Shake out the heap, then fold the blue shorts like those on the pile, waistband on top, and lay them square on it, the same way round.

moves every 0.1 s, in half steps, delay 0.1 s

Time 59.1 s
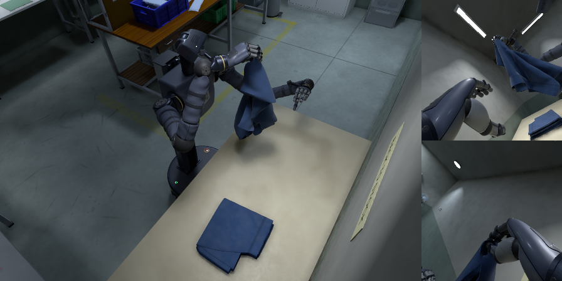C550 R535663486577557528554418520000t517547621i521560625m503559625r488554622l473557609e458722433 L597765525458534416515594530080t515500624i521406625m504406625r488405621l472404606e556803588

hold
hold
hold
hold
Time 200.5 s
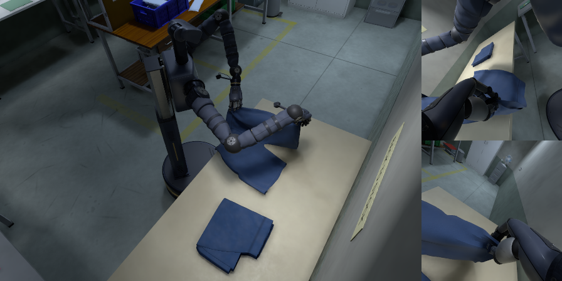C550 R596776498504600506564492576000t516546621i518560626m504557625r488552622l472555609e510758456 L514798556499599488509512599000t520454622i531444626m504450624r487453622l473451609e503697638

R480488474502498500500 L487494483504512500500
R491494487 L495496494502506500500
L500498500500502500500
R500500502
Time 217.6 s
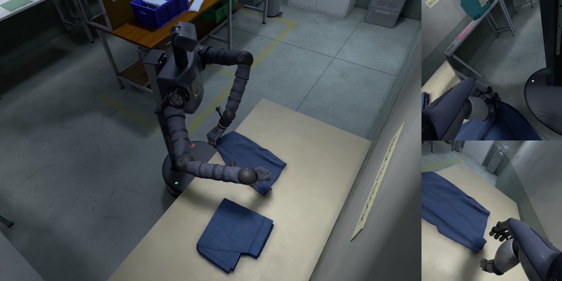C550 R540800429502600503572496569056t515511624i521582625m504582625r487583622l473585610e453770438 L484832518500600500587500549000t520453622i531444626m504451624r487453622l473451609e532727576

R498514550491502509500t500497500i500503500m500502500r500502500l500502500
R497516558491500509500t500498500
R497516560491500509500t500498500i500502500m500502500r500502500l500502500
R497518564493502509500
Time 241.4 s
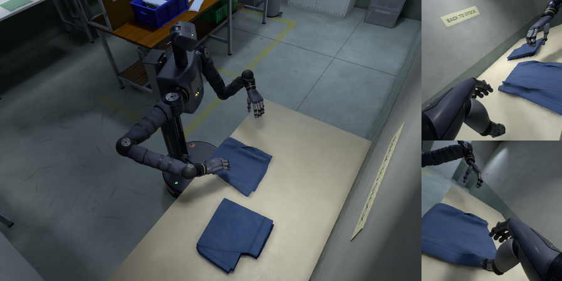C550 R494805452535591520579459546050t515514624i521579625m504579625r487580622l473582610e387747449 L545798544500593463460533585078t515500624i521407626m504406625r487406622l473406608e502821619

L506498502498492502500
L502498500500498500500
hold
hold
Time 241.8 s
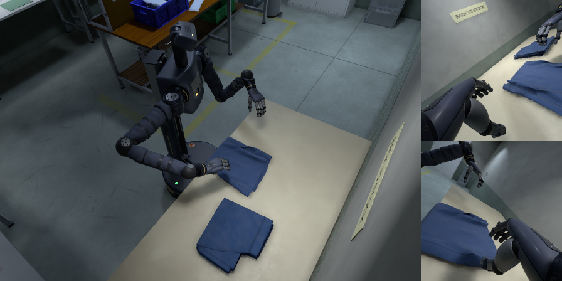C550 R494805452535591520579459546050t515514624i521579625m504579625r487580622l473582610e387747449 L547797545501593462454534582080t515501624i521406626m504406625r487405622l473408608e498823614

hold
hold
hold
hold
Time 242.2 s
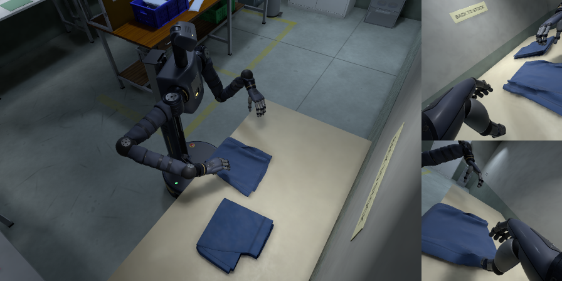C550 R494805452535591520579459546050t515514624i521579625m504579625r487580622l473582610e387747449 L547797545501593462454534582080t515501624i521406626m504406625r487405622l473408608e498823614

hold
hold
hold
hold
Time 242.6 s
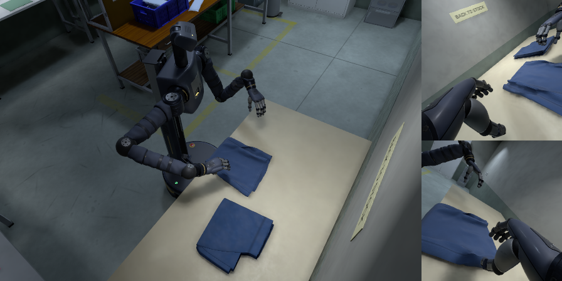C550 R494805452535591520579459546050t515514624i521579625m504579625r487580622l473582610e387747449 L547797545501593462454534582080t515501624i521406626m504406625r487405622l473408608e498823614

hold
hold
B499500499
B493500491
B480500477
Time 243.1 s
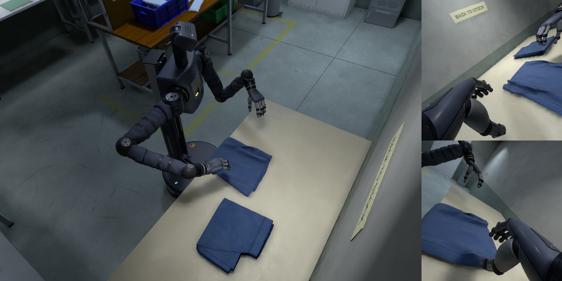C550 R493805452535591520579459546050t515514624i521579625m504579625r487580622l473582610e387747449 L547797545501593462454534582080t515501624i521406626m504406625r487405622l473408608e498823614

R492498499 L494498500 B466501460
B454502446
R488496501 B447503437
L496498502 B444503435
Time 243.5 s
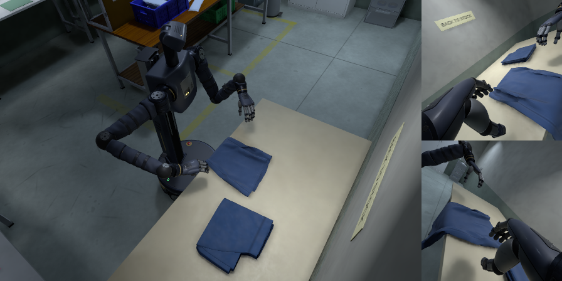C550 R460806451538591515585459535050t515514624i521579625m504579625r487580622l473582610e360747460 L526797536496593462466534588080t515501624i521406626m504406625r487405622l473408608e489823611

R502498502500502500500 B446503438
B452503446
B463502458
B476501475
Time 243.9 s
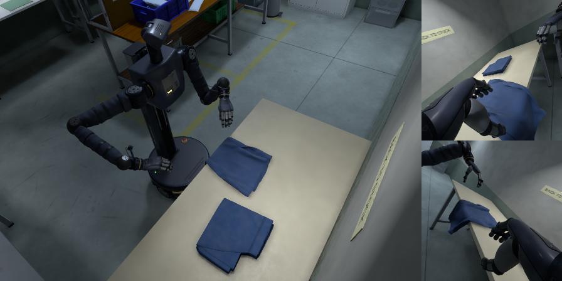C550 R415805457540591508589459518050t515514624i521579625m504579625r487580622l473582610e318747485 L496797528490593464483534592080t515501624i521406626m504406625r487405622l473408608e473823609

R510502499 L508504499
R512502497500498502500 L510504499
hold
hold
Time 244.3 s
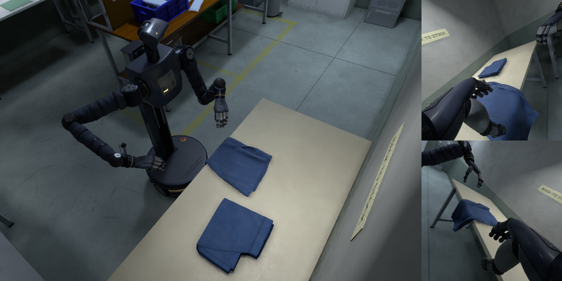C550 R410805459540591507590459516050t515514624i521579625m504579625r487580622l473582610e308747492 L492798528488593464485534593080t515501624i521406626m504406625r487405622l473408608e469823610

hold
hold
hold
hold
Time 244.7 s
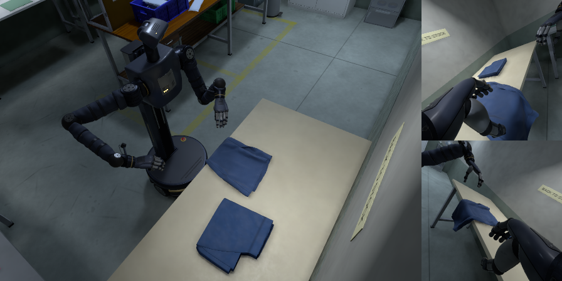C550 R410805459540591507590459516050t515514624i521579625m504579625r487580622l473582610e309747492 L491797528489593464485534593080t515501624i521406626m504406625r487405622l473408608e469823610

hold
hold
hold
hold
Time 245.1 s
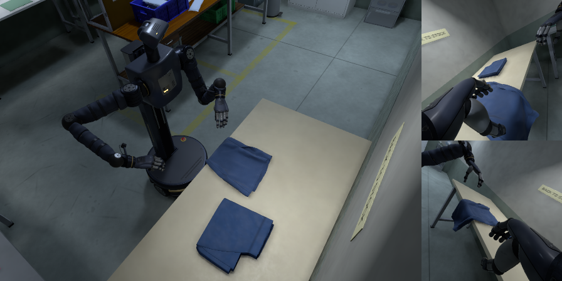C550 R410805459540591507590459516050t515514624i521579625m504579625r487580622l473582610e309747492 L491797528488593464485534593080t515501624i521406626m504406625r487405622l473408608e469823609

R500502500502502502500
R500504502504502504500
R498504502505504506500
R498506502505506508500e500500496
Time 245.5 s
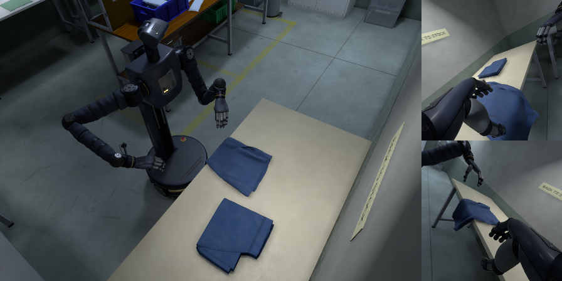C550 R410806459538592508591461514050t515514624i521579625m504579625r487580622l473582610e309746492 L491797528488593464485534593080t515501624i521406626m504406625r487405622l473408608e469823609

R498510502507506509500
R498510502509508511500e500500496
R498510502511512513500e502500496
R498510502511514515500e502498496
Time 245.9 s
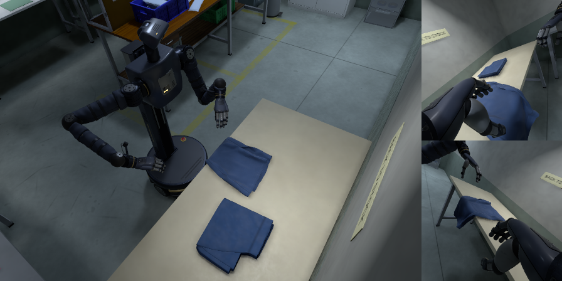C550 R409808459531594512594468506050t515514624i521579625m504579625r487580622l473582610e309746491 L492797528488593464485534593080t515501624i521406626m504406625r487405622l473408608e469823609

R498512500511514515500e504496494
R498512500513516515500e502498494
R498512498513518515500e504496494
R500510496511522515500e507494493
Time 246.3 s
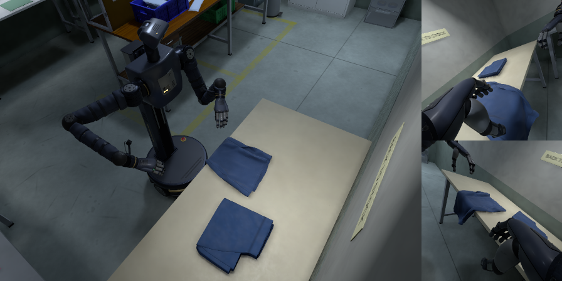C550 R408811460522596518597479492050t515514624i521579625m504579625r487580622l473582610e310746490 L492797528488593464485534593080t515501624i521406626m504406625r487405622l473408608e469823609

R500510496511524515500e507496493
R502508494511526515500e507496493
R505508492511528513500e505496492
R505508492511530511500e504496494
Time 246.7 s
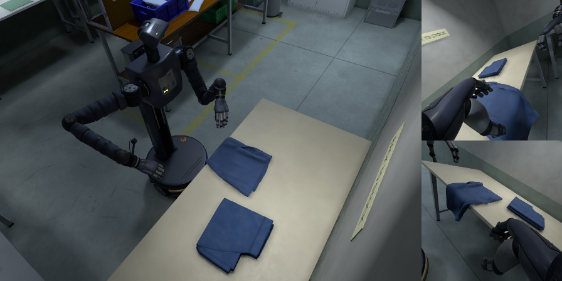C550 R408813458515596523596492473050t515514624i521579625m504579625r487580622l473582610e311745488 L491797528488593464485534593080t515501624i521406626m504406625r487405622l473408608e469823609

R507506491509530509500e509494491
R511504489509532509500e509494489
R513500485510534505500e505498492
R515498485508534501500
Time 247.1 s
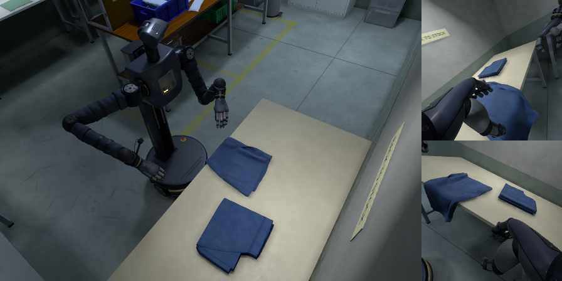C550 R410814456514595527587501450050t515514624i521579625m504579625r487580622l473582610e313743486 L492797528488593464485534593080t515501624i521406626m504406625r487405622l473408608e469823609

R517496487506534499500
R521494488506534497500
R523490486506534495500
R525488486507532491500
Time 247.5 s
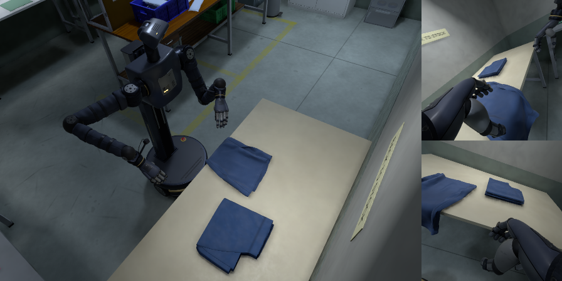C550 R414814453522594527573503432050t515514624i521579625m504579625r487580622l473582610e314743485 L491797528488593464485534593080t515501624i521406626m504406625r487405622l473408608e469823609

R525486488507532487500e511494491
R527484490509530485500e509492491
R529482492509528485500e509498491
R531480493507526483500e509500491
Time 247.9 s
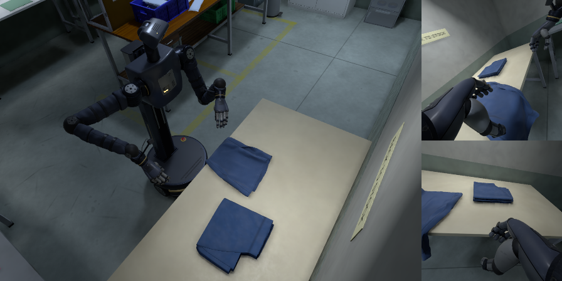C550 R420810450536590526555502417050t515514624i521579625m504579625r487580622l473582610e316742483 L491797528488593464485534593080t515501624i521406626m504406625r487405622l473408608e469823609

R531478495510524481500e505496492
R528476496510522479500e509500493
R528476500510520479500e504500494
R528478502512518479500e509502493
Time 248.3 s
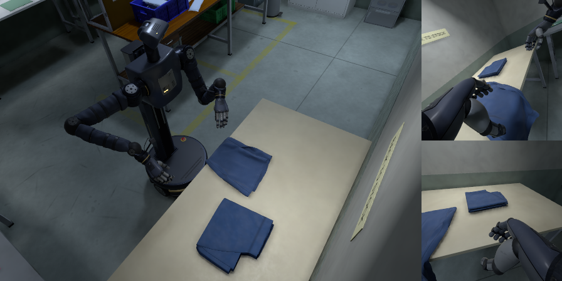C550 R428805449555580523538501407050t515514624i521579625m504579625r487580622l473582610e318742481 L491797528488593464485534593080t515501624i521406626m504406625r487405622l473408608e469823609

R528478502512516479500e507498493
R526476504512514479500e504500494
R523478508512512479500e506500495
R521480508512510481500e506500495
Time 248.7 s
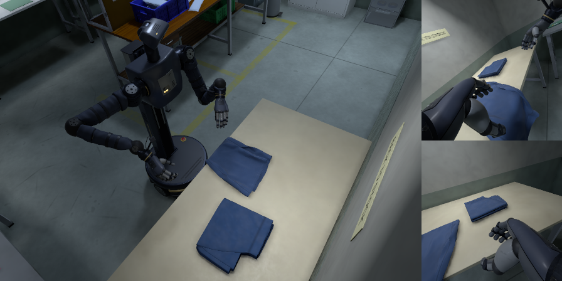C550 R435799450570568522527504404050t515514624i521579625m504579625r487580622l473582610e319742479 L492797528488593464485534593080t515501624i521406626m504406625r487405622l473408608e469823609

R519480508511508483500e506498495
R517482507509506485500
R515484507509504487500
R513484507509504487500
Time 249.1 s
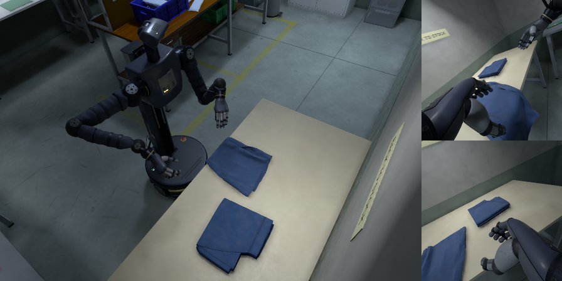C550 R439795451579557523522508403050t515514624i521579625m504579625r487580622l473582610e320742478 L492797528488593464485534593080t515501624i521406626m504406625r487405622l473408608e469823609

R511488507507504489500e506496497
R509490507507502491500e504496496
R507492507506502495500e502500498
R506492504504502494500
